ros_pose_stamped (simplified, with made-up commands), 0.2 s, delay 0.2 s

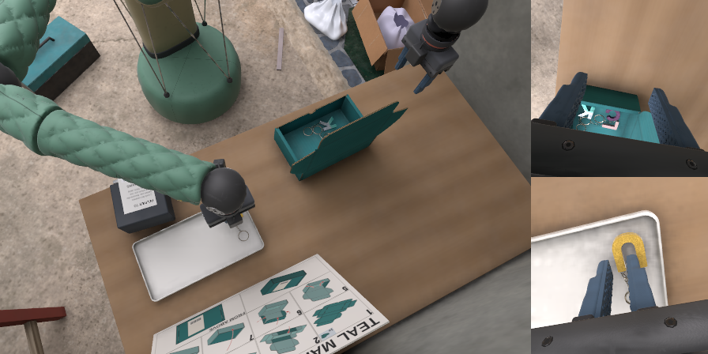R 933 -315 28, 0 0 -100, 17 99 0, 17. L 937 209 177, 0 0 -100, 99 -14 0, 66. Base. Camera 1122 -373 849, -25 21 -94, 59 81 2
right_pose: {position: {x: 0.9330, y: -0.3152, z: 0.0280}, orientation: {x: 0.086, y: 0.996, z: -0.001, w: 0.000}}
right_gripper: {position: 0.0166}
left_pose: {position: {x: 0.9370, y: 0.2095, z: 0.1767}, orientation: {x: 0.755, y: 0.656, z: 0.001, w: 0.000}}
left_gripper: {position: 0.0658}
base: {forward: 0.0000, left: 0.0000, turn_left: 0.000}

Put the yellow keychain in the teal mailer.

right_pose: {position: {x: 0.9320, y: -0.3149, z: 0.0182}, orientation: {x: 0.087, y: 0.996, z: 0.000, w: 0.000}}
left_pose: {position: {x: 0.9366, y: 0.2098, z: 0.1773}, orientation: {x: 0.755, y: 0.656, z: 0.002, w: 0.001}}
base: {forward: 0.0000, left: -0.0001, turn_left: 0.000}
